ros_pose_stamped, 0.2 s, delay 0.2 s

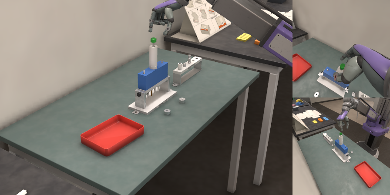R 737 243 325, -4 36 -93, 98 19 3, 27, tips 15 16 122, 15 79 123, 6 36 86, -8 31 78, -18 32 70. Base. Camera -222 1408 824, 58 -67 -47, -75 -66 0
pose: {position: {x: 0.7374, y: 0.2433, z: 0.3251}, orientation: {x: -0.622, y: -0.761, z: -0.129, w: 0.133}}
gripper: {position: 0.0266}
thumb: {thumb_x: 0.0150, thumb_y: 0.0159, thumb_z: 0.1216}
index: {index_x: 0.0155, index_y: 0.0793, index_z: 0.1228}
middle: {middle_x: 0.0060, middle_y: 0.0358, middle_z: 0.0862}
ring: {ring_x: -0.0085, ring_y: 0.0312, ring_z: 0.0780}
little: {little_x: -0.0184, little_y: 0.0318, little_z: 0.0703}
base: {forward: 0.0000, left: 0.0000, turn_left: 0.000}

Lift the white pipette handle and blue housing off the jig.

pose: {position: {x: 0.7680, y: 0.2303, z: 0.2612}, orientation: {x: -0.647, y: -0.724, z: -0.160, w: 0.179}}
gripper: {position: 0.0267}
index: {index_x: 0.0154, index_y: 0.0792, index_z: 0.1228}
middle: {middle_x: 0.0059, middle_y: 0.0361, middle_z: 0.0856}
ring: {ring_x: -0.0084, ring_y: 0.0309, ring_z: 0.0769}
little: {little_x: -0.0181, little_y: 0.0319, little_z: 0.0707}
base: {forward: 0.0001, left: -0.0001, turn_left: 0.000}
